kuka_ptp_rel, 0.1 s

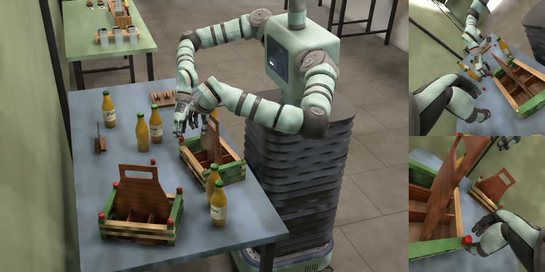R joints 75 35 -75 98 73 -60 47, 479 36 119, 0 0 -100, 60 80 0, 23, tips 12 22 105, 18 57 105, 4 57 105. L joints 56 74 -36 102 135 -86 -13, 472 249 264, 0 -1 -100, -27 96 -1, 34, tips 13 -16 105, 18 -62 106, 4 -63 106. Torso joints 276. Base. Camera 802 1418 1019, -24 -81 -54, -96 29 -1

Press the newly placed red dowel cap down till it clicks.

R: PTP_REL {A1 0.04, A2 0.04, A3 0.02, A4 0.05, A5 0.06, A6 -0.04, A7 0.02}
R: GRIP(13.7)
L: GRIP(34.4)
